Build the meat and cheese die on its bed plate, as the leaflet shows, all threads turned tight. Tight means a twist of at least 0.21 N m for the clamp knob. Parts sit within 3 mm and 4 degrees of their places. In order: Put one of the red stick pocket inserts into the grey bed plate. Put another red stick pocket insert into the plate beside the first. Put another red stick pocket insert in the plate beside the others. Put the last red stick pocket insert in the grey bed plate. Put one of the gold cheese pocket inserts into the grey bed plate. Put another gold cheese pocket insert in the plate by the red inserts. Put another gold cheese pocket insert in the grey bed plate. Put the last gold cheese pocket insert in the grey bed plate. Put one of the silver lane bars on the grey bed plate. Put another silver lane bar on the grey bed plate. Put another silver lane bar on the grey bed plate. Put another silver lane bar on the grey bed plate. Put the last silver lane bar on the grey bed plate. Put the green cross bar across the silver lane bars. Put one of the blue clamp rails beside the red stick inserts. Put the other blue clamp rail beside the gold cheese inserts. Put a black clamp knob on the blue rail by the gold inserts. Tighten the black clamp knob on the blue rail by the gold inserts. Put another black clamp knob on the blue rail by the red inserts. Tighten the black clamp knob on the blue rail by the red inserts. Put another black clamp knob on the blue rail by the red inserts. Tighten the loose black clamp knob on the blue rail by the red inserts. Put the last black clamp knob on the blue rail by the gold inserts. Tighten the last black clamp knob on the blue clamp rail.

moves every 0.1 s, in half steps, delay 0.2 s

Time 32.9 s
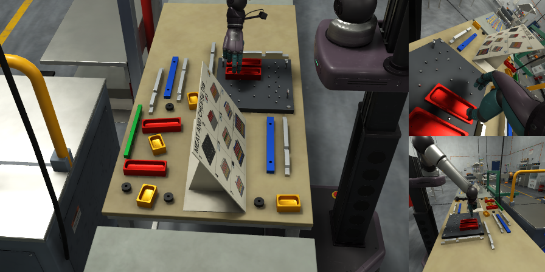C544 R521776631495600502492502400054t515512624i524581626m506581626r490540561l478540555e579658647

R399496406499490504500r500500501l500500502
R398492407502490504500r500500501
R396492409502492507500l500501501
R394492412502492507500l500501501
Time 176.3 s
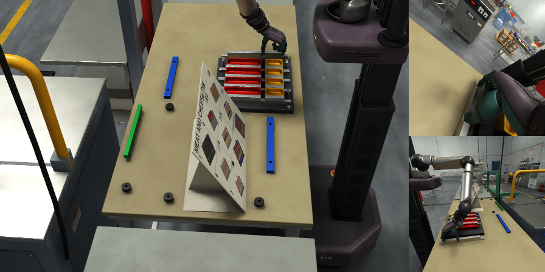C544 R565794677500600500600500494046t515501625i515582625m507543574r490540565l479539559e522680616

R503460500t501531497m500500497r500500497
R501426498m500500497r500500497l500500498
R501398493i503470494m500500497r500500497l500500498
R499394467502502501500e500408455
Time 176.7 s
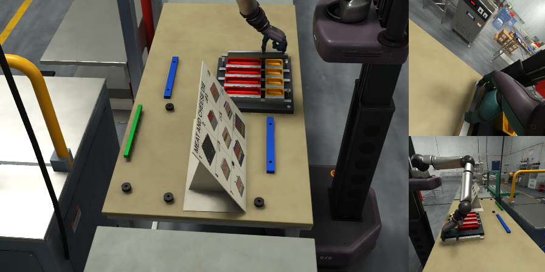C544 R565792677500600500600500494045t515503625i515582625m507543569r490540561l479539556e522678616

R496412432500504503500m500500497r500501497l500501498
R493452408500506503500
R491488407
R494518428m500501498r499501499l500501499
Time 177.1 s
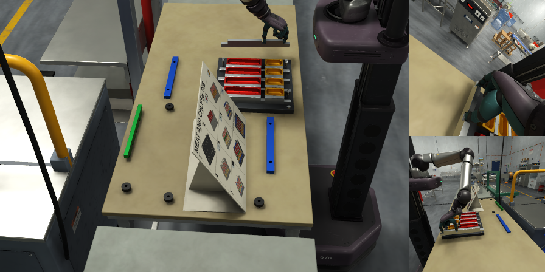C544 R565776673500600500600500493045t515503625i515582625m507543566r490540558l479540553e521665609

R497534458500502503500
R500532479
Rm500501499r500502499l500501499
hold
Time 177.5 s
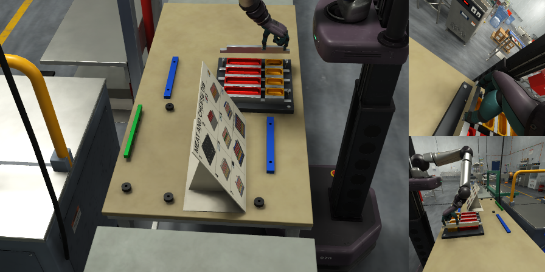C544 R563777660500600500600501491045t515503625i515582625m507544563r490541557l478541552e521662599

hold
hold
R503500503499500504500
R505504507499500510500
R508508507498500511500
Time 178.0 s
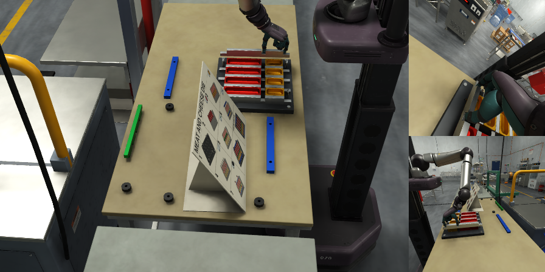C544 R563779659499600500600501490046t515503625i515582625m507545562r490543556l478542551e521664599

R506510505498500511500
R504510501
R503510500500500506500
R503512500
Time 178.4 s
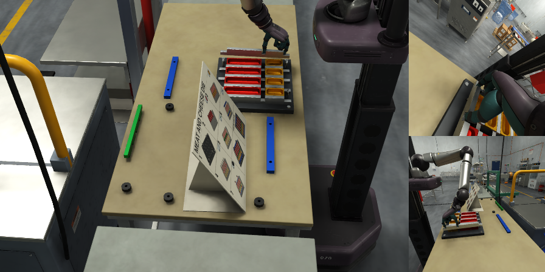C544 R563781660495600499599505490046t515503625i515582625m507545562r490543556l478542551e521662603

R503512500
R501510498
R501510498500500500500
R498510499500500497500
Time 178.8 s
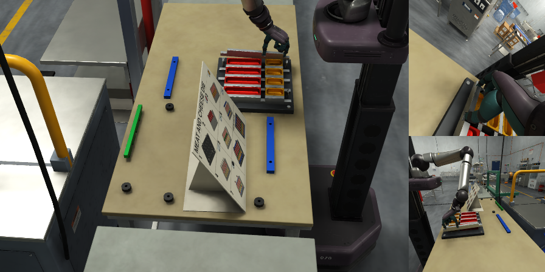C544 R564783660493600499599507490046t515503625i515582625m507545562r490543556l478542551e521663604

R498510499500500494500
R498508499
R500508500500500497500
R502510501500500497500
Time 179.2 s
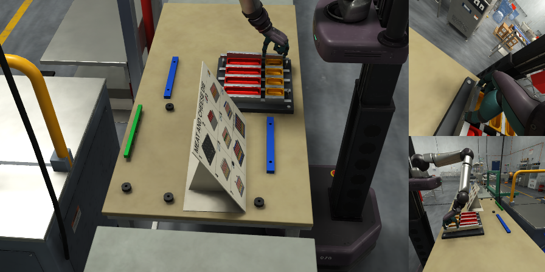C544 R563785659495600499599505490046t515503625i515582625m507545562r490543556l478542551e521666603

R502512501
R503512500
R500512500
hold
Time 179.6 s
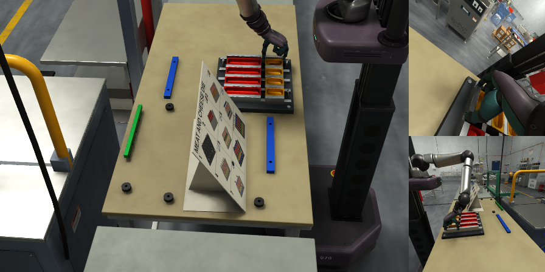C544 R563787659498600499600502490046t515503625i515582625m507545562r490543556l478542551e520669603

R502504501
Rt503531497
hold
hold
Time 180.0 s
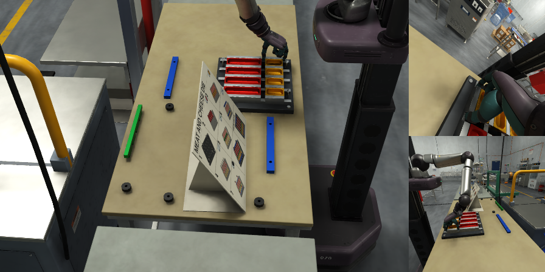C544 R563789659498600499600501490046t515503625i515582625m507545562r490543556l478542551e520671603

R502498501
hold
hold
hold
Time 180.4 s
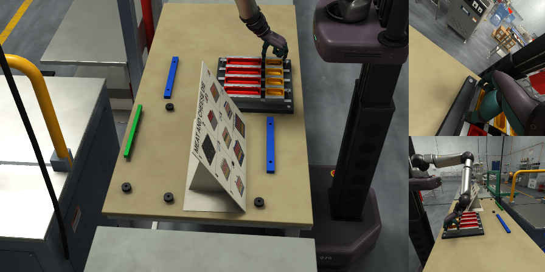C544 R563789659499600499600501490046t515503625i515582625m507545562r490543556l478542551e520671603

R503500500500500500500t502523499i502477496
Rt501508501i501492500
Rt500499500i500501500
Rt500498500i500503500
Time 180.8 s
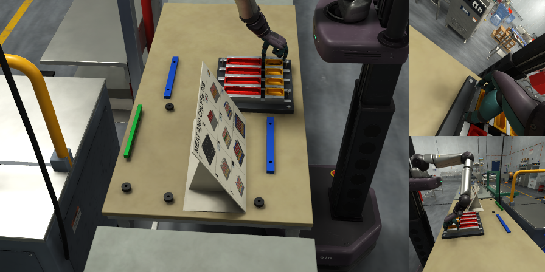C544 R563789659499600499600501490046t515502625i515582625m507545562r490543556l478542551e520671603

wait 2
R502498501
R502486501t501499500
R501472498
R501454498
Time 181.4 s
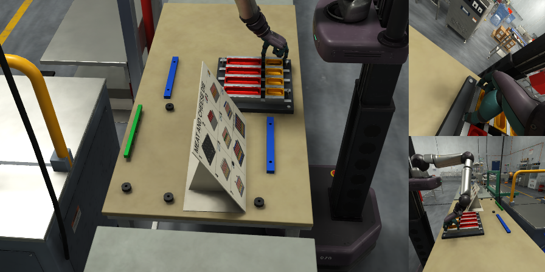C544 R563789659499600499600501490050t514500625i515585625m507545562r490543556l478542551e520671603

R501444498
R503446500t500502500i500506500m500499505r500498503l501498502
R503458500t500504500m500498507r500497504l500499502
R503474500m500499508r500499505l501498506
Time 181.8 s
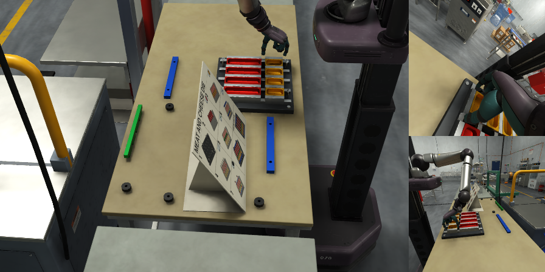C544 R563781659498600499600501490051t515499625i515585625m507545563r490543556l478542551e521666601

Ri500501500m500500506r500499503l500499503
Rm500500505r500500502
Rr500500502l501499503
Rr500500502
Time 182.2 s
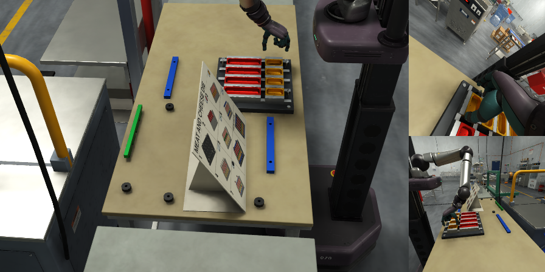C544 R563777659498600499600501490049t515503625i515591625m507544572r490541561l478540556e521662600

Rr500500502
Rr500500502 B501504500
Rr500500502l500500501 B504514500
Rr500500502 B508529500
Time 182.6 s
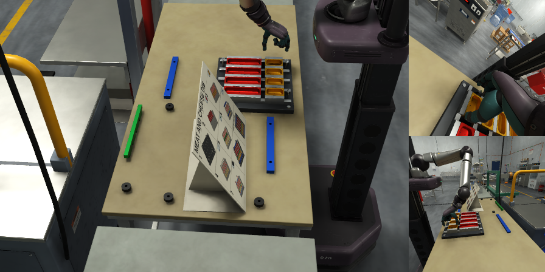C544 R563777659499600499600501490048t515503625i515590625m507543574r490541564l479539559e521662600

B511543500
B514553500
B515557500
B514556500
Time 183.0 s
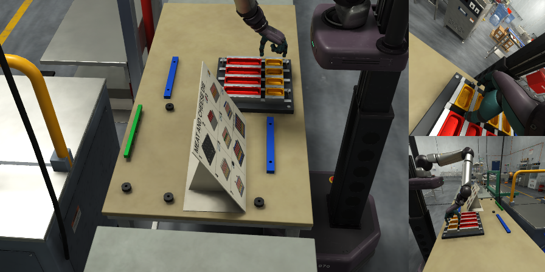C544 R558777646499600499600501490048t515503625i515590625m507543574r490541566l479538559e518662589

B512549500
B510537501
B506522501
hold
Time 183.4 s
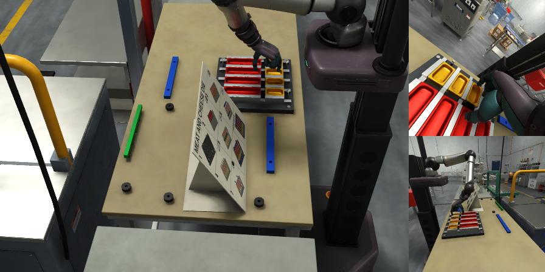C544 R550777624499600499600501490048t515503625i515590625m507543574r490541566l479539559e510662567

hold
hold
hold
hold
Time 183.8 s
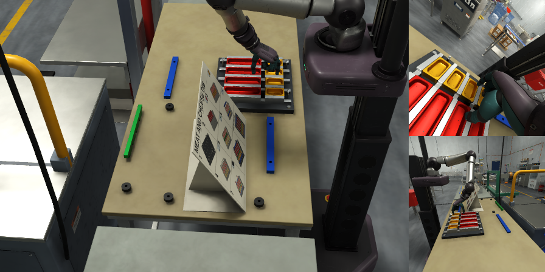C544 R549777621499600499600501490048t515503625i515590625m507543574r490541566l479539559e507662562

hold
hold
hold
hold
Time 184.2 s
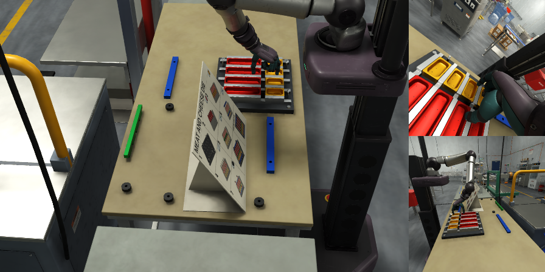C544 R549777621499600499600501491048t515503625i515590625m507543574r490541566l479539559e508662561

Rt500499500i501501500m500500502
Rt500495500i503506501m499502516
Rt500490500i506511500m498520539
Rt500487498i506511499m499544546
Rt500490498i506509498m501554533
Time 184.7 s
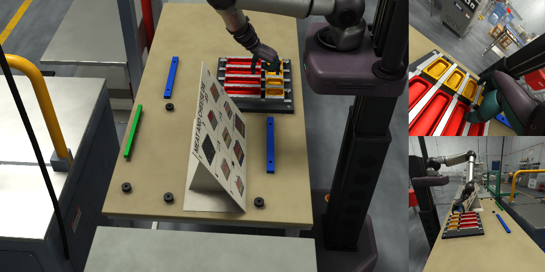C544 R549777621499600499600501491054t515500625i517595626m506543584r490541566l479539559e507662561

Rm502544513
Rm501524501
Rt500499500
hold
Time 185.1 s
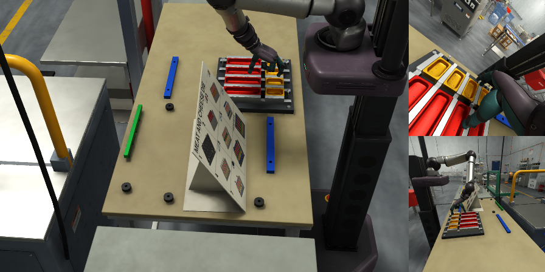C544 R549777621499600499600501491096t515488623i524606624m506600626r490541566l479539559e507662561

hold
R491496495500508500500
R478494491500516500500t500505501i500492501m500493500
R459490486500530500500t500511501i500484501m500487500
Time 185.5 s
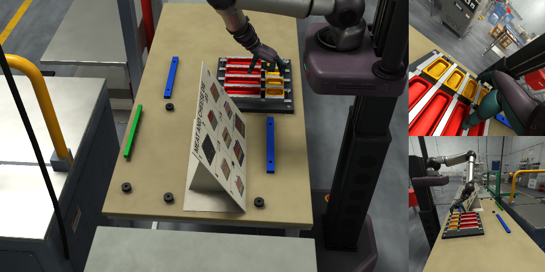C544 R549777621499600499600501490096t515488623i524606624m506606625r490541566l479539559e507662561

R445486484500538500500t500512501i500485501m500487500
R432484480500544500500t500513500i500488500m500487500
R425482479500548500500t500512500i500488500m500488500
R419482480500548500500t500513500i500488500m500488500
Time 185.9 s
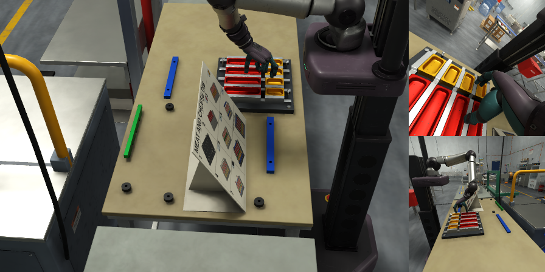C544 R542775618499600499596501473077t515499624i524590625m506593625r490541566l479539559e508661561

R415480481500550500500t500513500i500488500m500488500
R408480483499548502500t500511500i500488500m500488500
R401478485499548502500t500510500i500488500m500488500
R394478487499548502500t500509500i500495500m500490500
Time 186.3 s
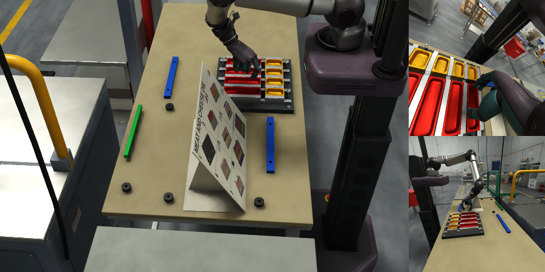C544 R528772615499600500585501447047t515515624i524576626m506578625r490541566l479539559e508660563

R390476489500548500500t500509500i500496500m500495500
R390474489500550500500t500503500m500497500
R393470486499550502500i500499500m501500500
R400464484499550502500t500505499i499496499m500496499r500500499
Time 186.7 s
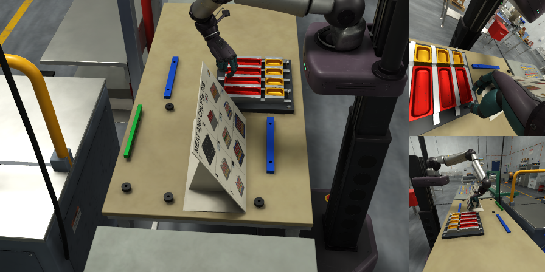C544 R509768613499600501566501425026t515526624i524567626m506567625r490541566l479539559e508660566

R405460480499548502500t500501500i500499500m501500500r500499500
R412454479500548500500t500507498i500497499m500497499r500500499l500501499
R420450475500548500500t500499500i500502500m500501500r500500501l500501500
R429444472502548501500
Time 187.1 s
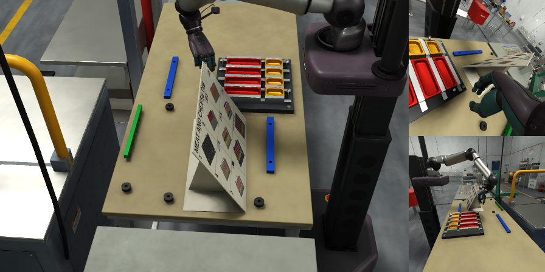C544 R492762610500600500542501409021t515528624i524564625m507565625r490540566l479539559e509659570

R433442467500548503500m500502501
R435444459499550502500t500499501
R433446452499550502500
R431450442500550500500
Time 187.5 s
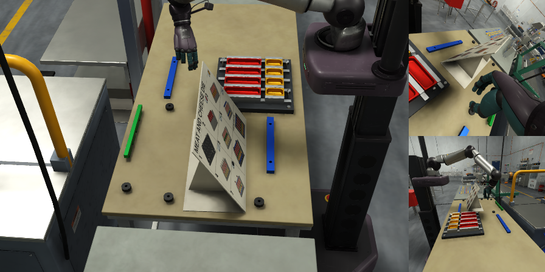C544 R479753605500600501515501401023t515528624i523566625m507566625r490540566l479539559e510654569

R426454435500548500500
R425456428500548500500
R423460424499548502500
R423462418499548502500
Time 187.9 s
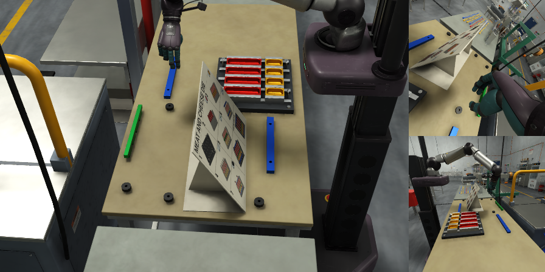C544 R467745595500600501485501401023t515528625i523566625m507566625r490540566l479539559e511647564

R420464416499548502500
R421468414500548500500
R421476417500550500500
R429488424502550501500
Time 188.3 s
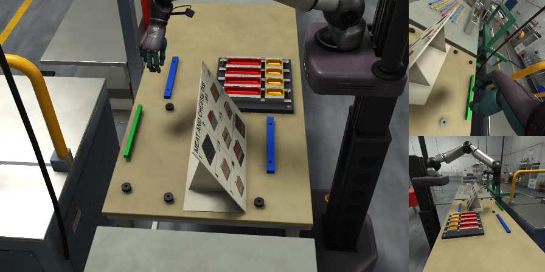C544 R453739581501600501458501409023t515528625i523566625m507566625r490540566l479539559e513643555

R435502435500550503500
R444518445500548503500
R450534456499548502500
R458546466499548502500
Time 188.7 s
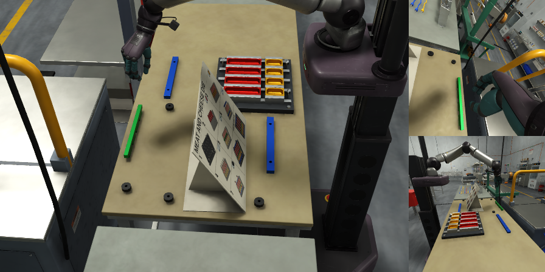C544 R440737568501600501434501425023t515528625i523566625m507566625r490540566l479539559e515641545

R464556474500550500500
R471568482502550501500
R475576489502548501500
R480586496500548503500
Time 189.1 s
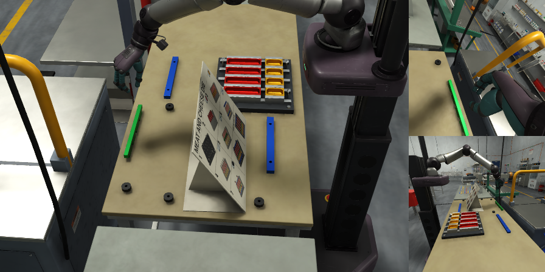C544 R432745562501600500415501447023t515528625i523566625m507566625r490540566l479539559e515645539

R483594501499548502500
R486602507499550502500
R491608511502548501500
R497610516502548501500
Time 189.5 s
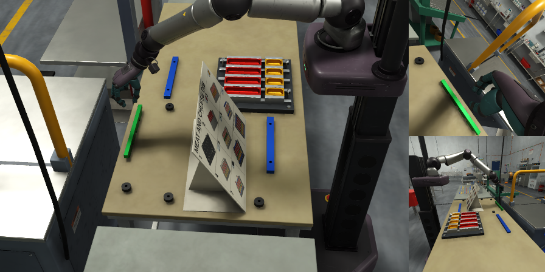C544 R428760561501600500404501474023t515528625i523566625m507566625r490540566l479539559e513654534

R500608518502544501500e487586497
R500590518500536500500e493574499
R501566514499526502500
R501536508500514503500
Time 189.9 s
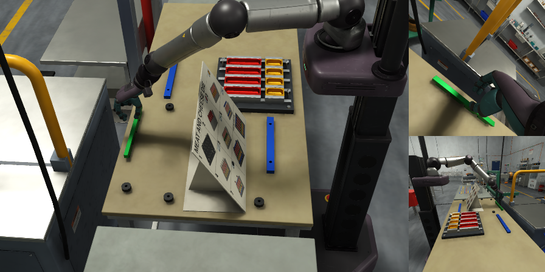C544 R427779563501600500400501501023t515528625i523566625m507566625r490540566l479539559e511667533

hold
hold
R503498503500500500500
R503498503
